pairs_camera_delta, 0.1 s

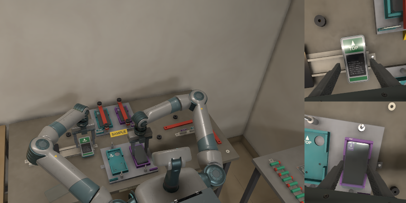R -72 289 1692, -5 76 65, 94 -18 28, 64. L -393 246 1729, -5 76 65, 94 -18 29, 84. Base. Camera 1379, 5 -76 -65

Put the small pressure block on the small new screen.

R: position x=+0 y=+2 z=+2 grip=-10 | L: position x=+0 y=+3 z=+1 rotation rx=+0.1 ry=+0.0 rz=+0.1 | base forward=+0 left=+0 turn_left=+0.0
